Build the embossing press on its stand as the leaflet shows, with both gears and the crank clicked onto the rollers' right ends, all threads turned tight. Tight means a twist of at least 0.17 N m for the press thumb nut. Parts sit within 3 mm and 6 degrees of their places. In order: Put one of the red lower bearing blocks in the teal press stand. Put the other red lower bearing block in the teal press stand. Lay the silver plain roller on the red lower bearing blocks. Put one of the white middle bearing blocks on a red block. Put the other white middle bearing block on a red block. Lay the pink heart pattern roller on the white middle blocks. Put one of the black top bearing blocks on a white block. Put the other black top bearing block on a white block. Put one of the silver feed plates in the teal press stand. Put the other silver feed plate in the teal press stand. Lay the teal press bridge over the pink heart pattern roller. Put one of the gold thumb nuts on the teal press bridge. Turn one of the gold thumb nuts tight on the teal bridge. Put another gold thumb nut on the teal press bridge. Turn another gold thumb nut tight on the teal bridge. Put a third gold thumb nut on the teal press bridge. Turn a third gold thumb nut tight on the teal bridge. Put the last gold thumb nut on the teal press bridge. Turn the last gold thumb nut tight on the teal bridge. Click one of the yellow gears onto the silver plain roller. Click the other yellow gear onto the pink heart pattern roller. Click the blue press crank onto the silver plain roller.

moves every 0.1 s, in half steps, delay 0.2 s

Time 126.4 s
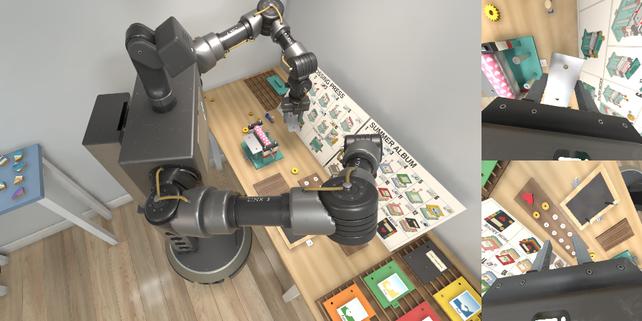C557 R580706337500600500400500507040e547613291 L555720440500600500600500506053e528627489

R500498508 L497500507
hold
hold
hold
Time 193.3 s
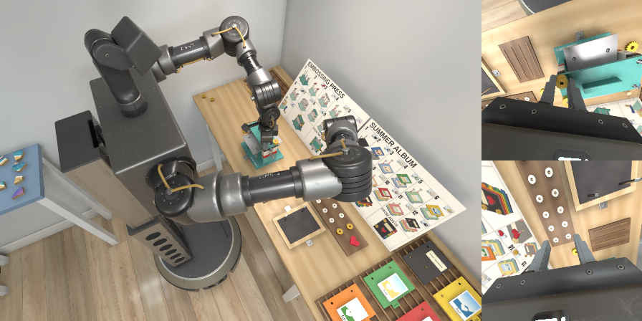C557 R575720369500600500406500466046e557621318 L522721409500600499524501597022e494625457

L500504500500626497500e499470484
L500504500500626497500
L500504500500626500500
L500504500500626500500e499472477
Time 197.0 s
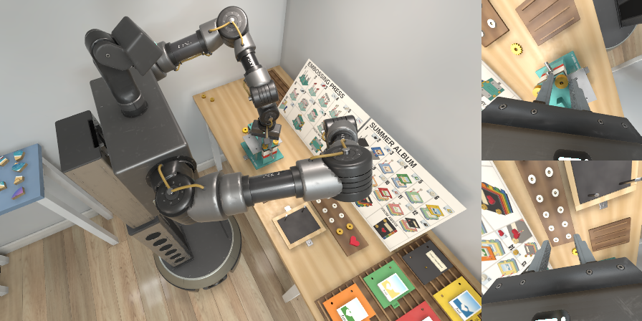C557 R575720369500600500406500466046e557621318 L521721409500600499400500506031e493616453

L500496500499380502500e501520513
L500498500502378501500
L501500498502376501500
L500500500500378500500
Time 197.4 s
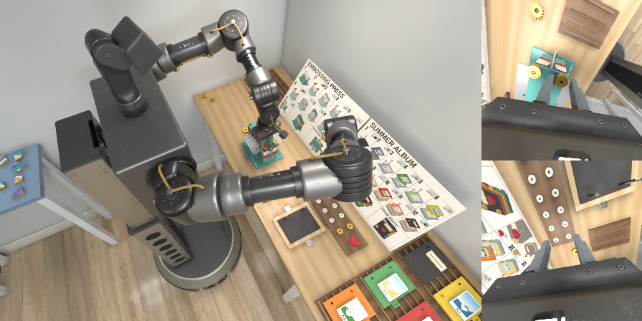C557 R575720369500600500406500466046e557621318 L521720409500600500438500422031e494621456

L500500500500378500500
L499500502500380500500
L500500500499378502500e500502500
L500500500499378502500
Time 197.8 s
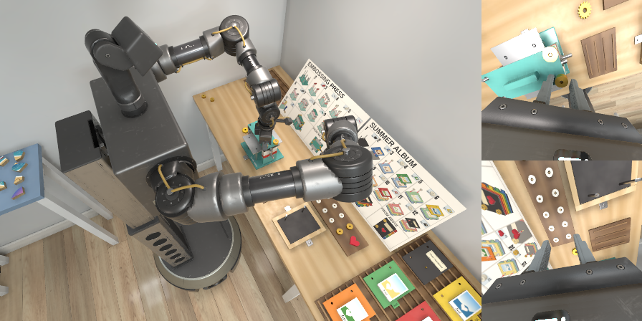C557 R575720369500600500406500466046e557621318 L521720409500600499520499402031e494627458

L500500500502378501500e500496500
L498502499502378501500e501500498
L500500500500380500500e500500500
L498500499500378500500e500498500
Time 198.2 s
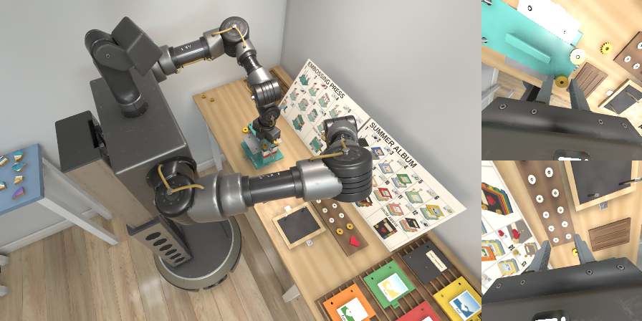C557 R575720369500600500406500466046e557621318 L521720409500600500581500442031e494626458

L499500502500378500500
L500498500499380502500e500494497
L500500500499378502500
L500498500500378500500e500490497
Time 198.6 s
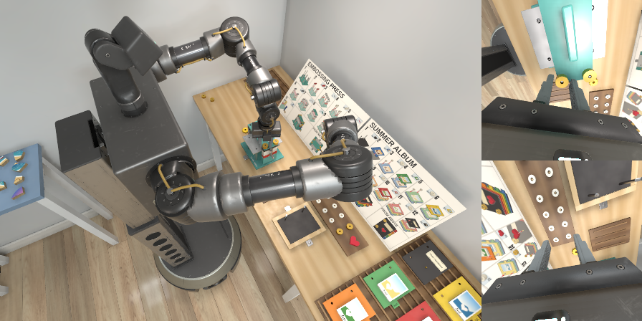C557 R575720369500600500406500466046e557621318 L521720409500600499597500524031e494627458

L498500499500378500500e500496500
L500500500500380500500
L498502499499386502484e500512503
L499500502499426502500
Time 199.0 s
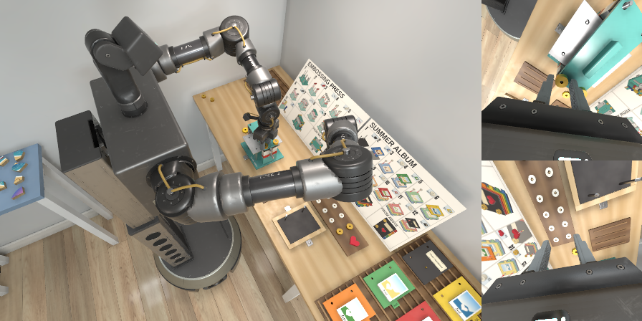C557 R575720369500600500406500466046e557621318 L521720409501600500546500589031e494627458

L502498501500478500500
L500500500500544500500
L500500500500592500500
L500500500500618500500e500472486
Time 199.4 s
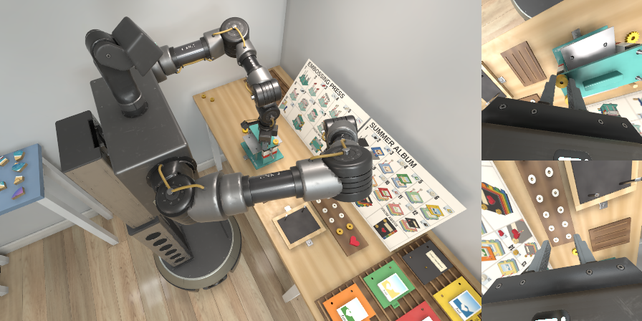C557 R575720369500600500406500466046e557621318 L521720409500600499526501597022e494627458

L500500500501622498492
L500500500501626498500
L498500499500626500500e499470484
L498500499500624500500
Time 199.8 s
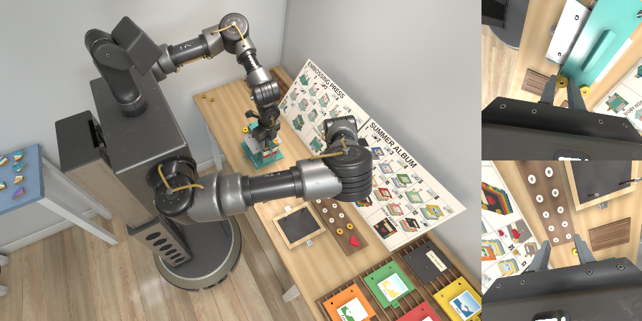C557 R575720369500600500406500466046e557621318 L521720409500600499590500543022e494622456

L498500499500624497500
L498500499498622499500e497472483
L498500499500626500500
L498500499501624498500
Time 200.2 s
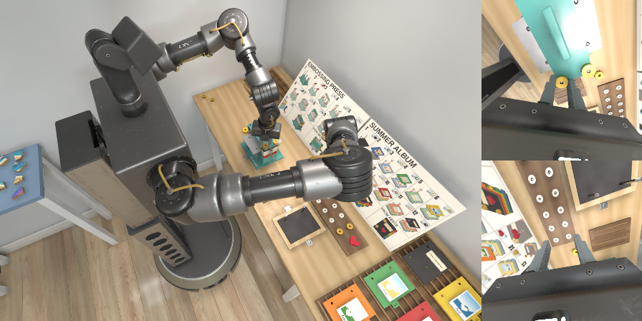C557 R575721369500600500406500466046e557621318 L522720409500600499591500459022e493616453

L498500499501622498500e499488492
L498500499500622500500
L498500499500626500500e500502503
L498500499500624500500
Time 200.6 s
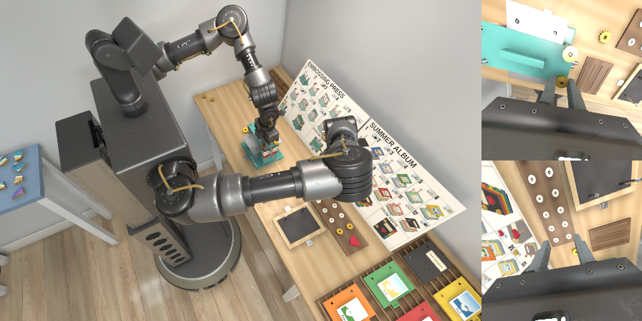C557 R575720369500600500406500466046e557621318 L522720409500600500516500401022e493612450

L498500499500624500500e499500504
L497500500500624500500
L497500500500624500500e500504507
L497500500500622500500
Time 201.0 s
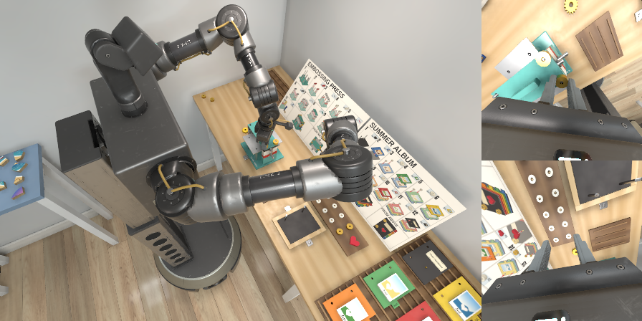C557 R575721369500600500406500466046e557621318 L522720409500600500442500418022e493612449

L497500500500622500500e500504503
L497500500500624500500e499502504
L499500502500624500500e500504503
L499500502500622500500e499500504
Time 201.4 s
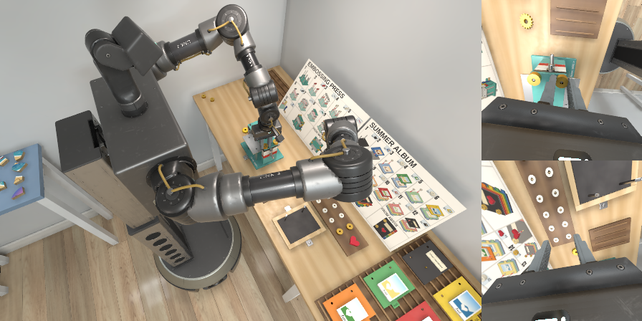C557 R575721369500600500406500466046e557621318 L521720409500600500400500492022e493612450

L499500502498624499500e500500500
L500500500498626499500
L500500500500616500500
L500500500501576498500
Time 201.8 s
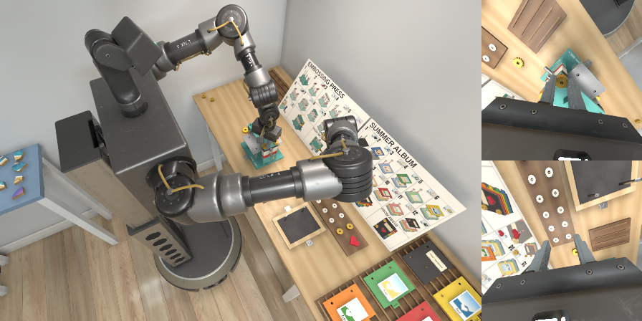C557 R575720369500600500406500466046e557621318 L521720409500600499430500571022e493611449

hold
hold
L500498500500500500500
hold
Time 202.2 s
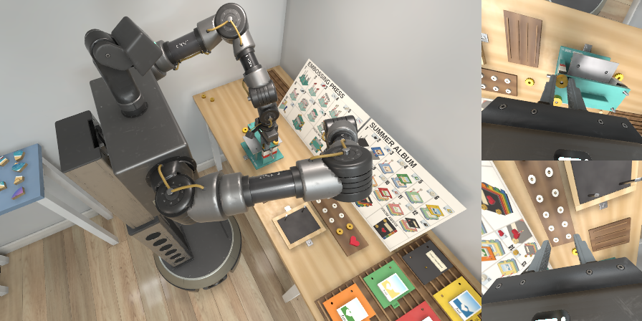C557 R575720369500600500406500466046e557621318 L521720409500600500457500590022e493609447

hold
L500498500500500500510
L500498500500492500509
L500498500500450500500
L500500500500406500500
L500502500500384500500
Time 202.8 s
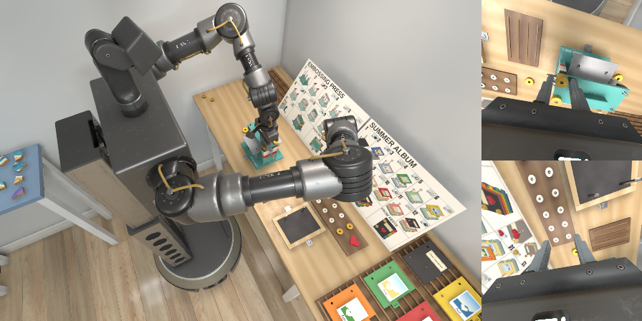C557 R575720369500600500406500466046e557621318 L521720409500600500446500584031e493610448

L499502502499380502500
L499500502499376502500
L499500502500374500500
L498500499500376500500
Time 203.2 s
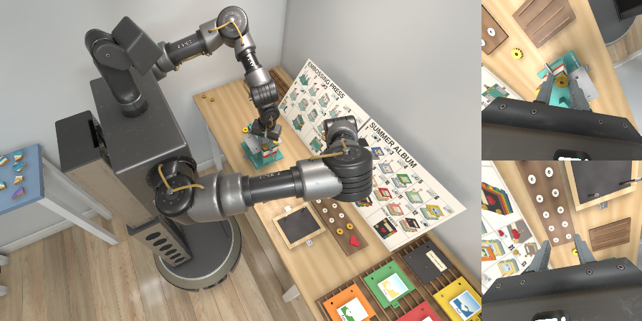C557 R575720369500600500406500466046e557621318 L521720409500600499400500504031e493616453

L500500500500376500500
L500500500500376500500
L500500500502376501500e501522508
L498500499499376502500
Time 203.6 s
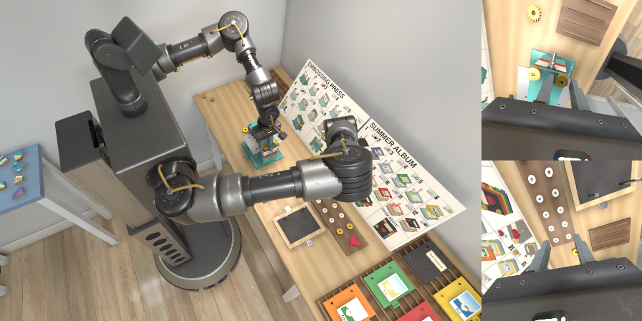C557 R575720369500600500406500466046e557621318 L521720409500600499425500434031e494622457

L500500497500378500500
L500500500500378500500e502514501
L500500500502376501500e501500498
L500498500499378502500e500502500
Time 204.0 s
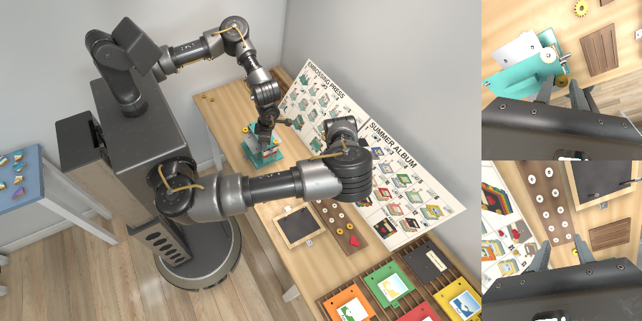C557 R575720369500600500406500466046e557621318 L521720409500600499514499401031e494627458

L498500499499376502500e499496502
L500500500500376500500
L500500500502374501500e501500498
L500500500499378502500e500502500
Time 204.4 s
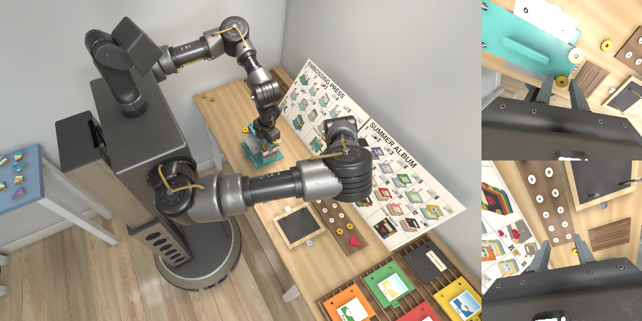C557 R575720369500600500406500466046e557621318 L521720409500600499579499439031e494627458

L500498500500378500500e499494502
L497500500500376500500e500500500
L500500500500374500500e501504498
L500500500499376502500e500500500
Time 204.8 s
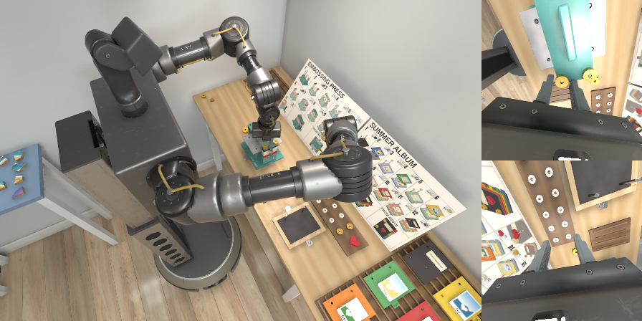C557 R575720369500600500406500466046e557621318 L521720409501600499598499521031e494626458

L500500500499378502500e500502500
L500498500499376502500e500494497
L500500500499384502483
L499500502500424500500
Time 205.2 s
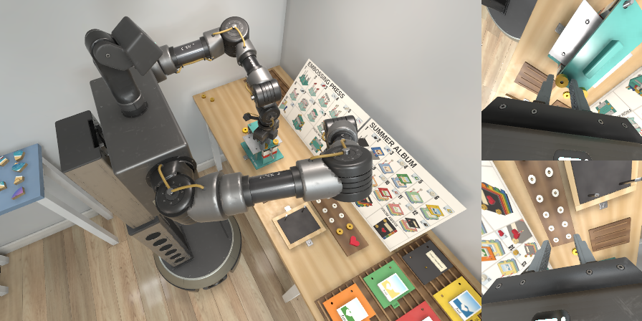C557 R575721369500600500406500466046e557621318 L522720409500600499537501593031e494627458

L497500500500480500500
L500500500500544500500e500482493
L500500500500594500500
L500500500501620498500
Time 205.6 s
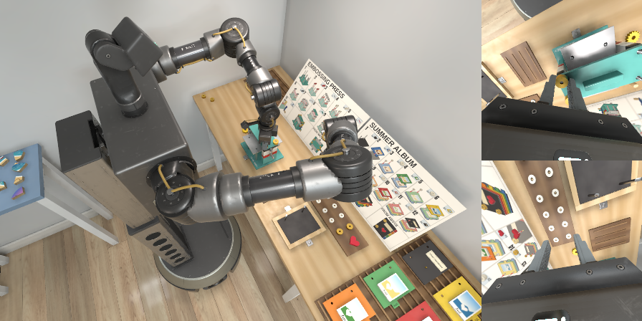C557 R575720369500600500406500466046e557621318 L521720409500600499527501596023e494627458

L500500500501622498500
L500500500501624498500e500470483
L498500499501624498500
L498500499501624498500
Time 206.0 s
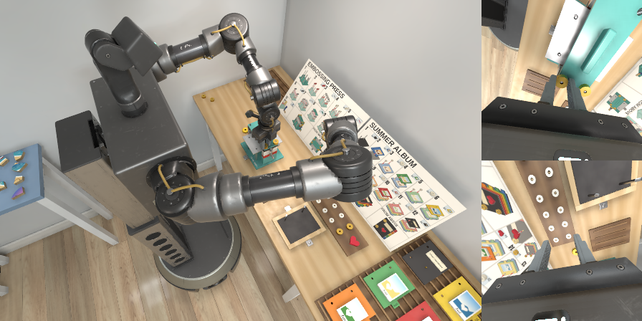C557 R575720369500600500406500466046e557621318 L521720409500600499590500543022e494621456

L498500499501622498500e498470482
L498500499500624500500
L498500499500624500500
L498500499500624500500
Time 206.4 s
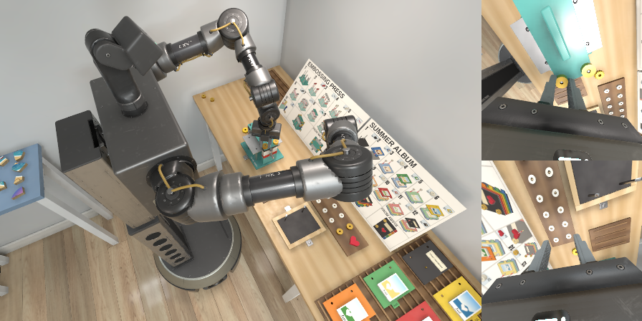C557 R575720369500600500406500466046e557621318 L522720409500600500586500449022e493615452

L498500499500624500500e498484489
L498500499498624499500e498494499
L498500499498624499500e499500502
L498500499498624499500e499498502
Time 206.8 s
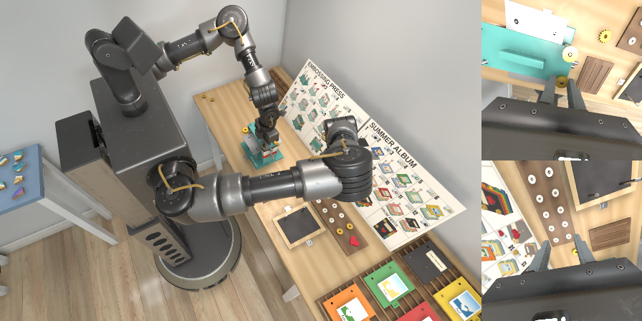C557 R575721369500600500406500466046e557621318 L522721409500600500526500403022e493612450

L498500499498624499500e500500500
L497500500498624499500e499500504
L497500500500626500500e499500504
L497500500501624498500e500504503
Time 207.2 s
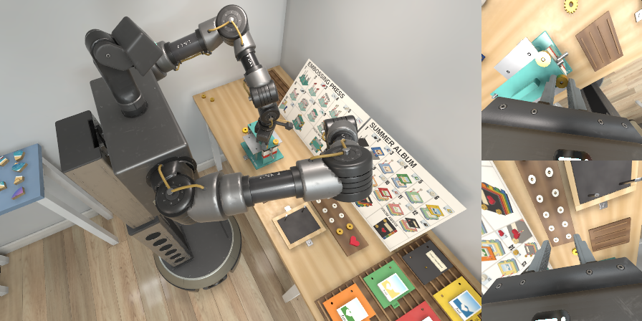C557 R575720369500600500406500466046e557621318 L522721409500600499443499418022e493612450

L497500500501624498500
L497500500500624500500e500500500
L499500502500624500500e499500504
L499498502500624500500e500506507
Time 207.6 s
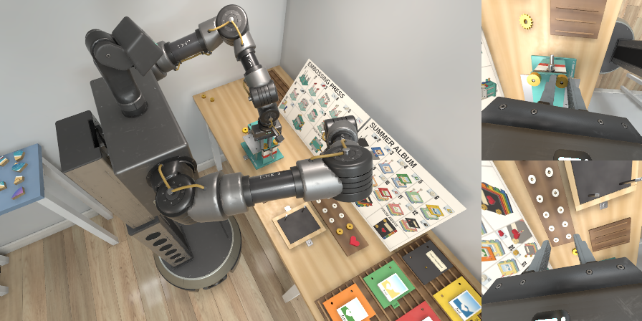C557 R575720369500600500406500466046e557621318 L521721409500600500400500492022e493612449

L499498502500626500500
L500498500500624500500
L500498500500616497500
L500498500500576497500
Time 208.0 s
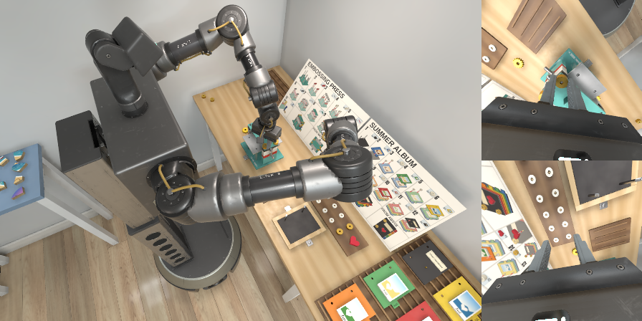C557 R575720369500600500406500466046e557621318 L521721409500600499430500572022e493611448

hold
hold
L500498500500500500500
hold
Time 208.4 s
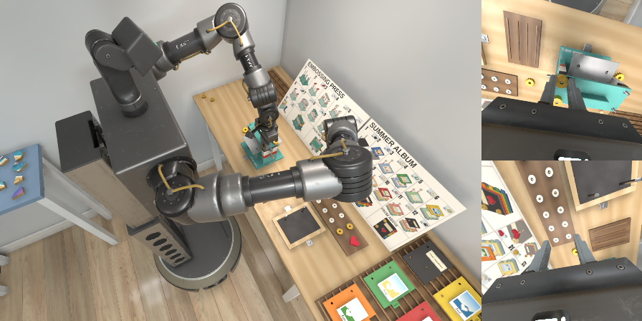C557 R575720369500600500406500466046e557621318 L521721409500600499458501591022e493609447

L500498500500500500510
L500498500500498500509
L500498500500472500500
L500500500500428500500
L499502502499392502500
L499500502499380502500
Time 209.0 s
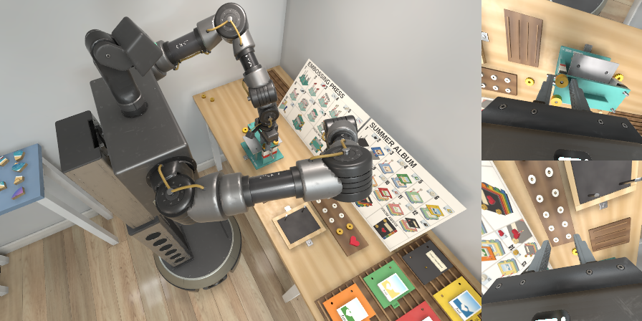C557 R575720369500600500406500466046e557621318 L521720409500600499446501584031e493610448

L500500500500376500500
L500500500500376500500
L498500499500376500500
L498500499499378502500
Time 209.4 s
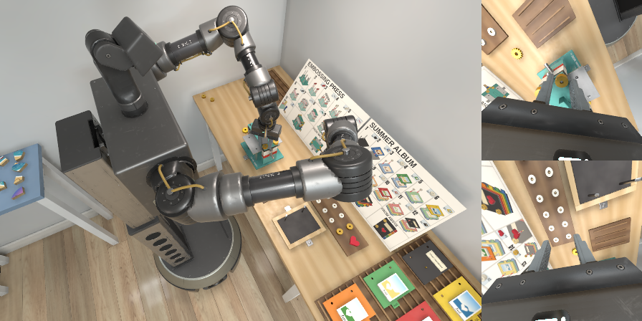C557 R575720369500600500406500466046e557621318 L521720409500600499400500504031e493616453

L500500500499378502500e502524511
L500500500502378501500
L500500500502376501500
L498500499500374500500
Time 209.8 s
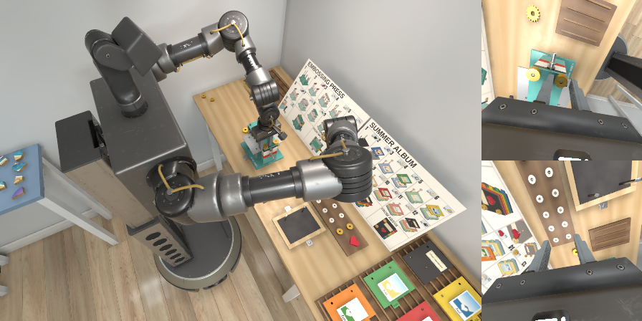C557 R575720369500600500406500466046e557621318 L521720409500600499424499435031e494622456

L500500500500376500500
L499500502500376500500e500514507
L499500502499378502500e500500500
L500500500500376500500
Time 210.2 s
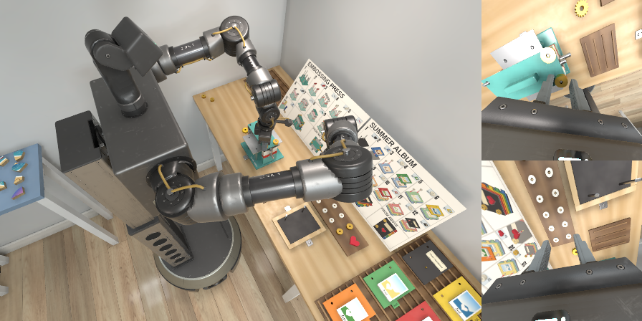C557 R575720369500600500406500466046e557621318 L521721409500600499514499401031e494627458

L500500497500376500500e500498500
L498500499500376500500e501498496
L500498500499376502500e500490497
L500500500499376502500
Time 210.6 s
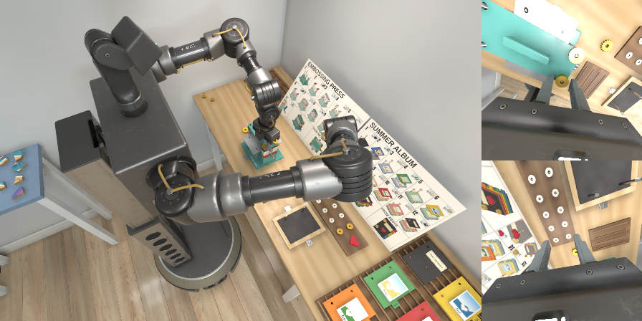C557 R575721369500600500406500466046e557621318 L521721409501600499578499438031e494627458

L500500500499376502500e501498496
L500500500500378503500e500498500
L500498500502376501500e501492496
L498500499500376500500e500500500
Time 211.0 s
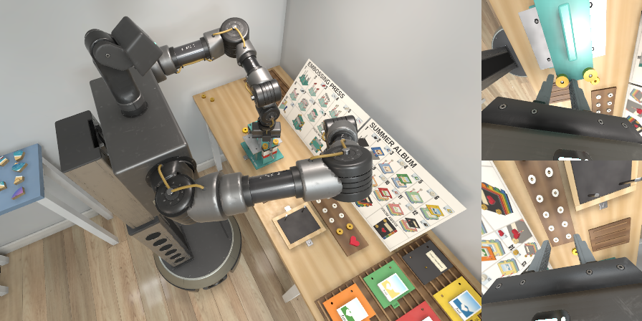C557 R575720369500600500406500466046e557621318 L521720409500600499595500531031e494627458

L500500500500376500500
L499500502499378502500e500502500
L499500502499404502483
L500500500500448500500
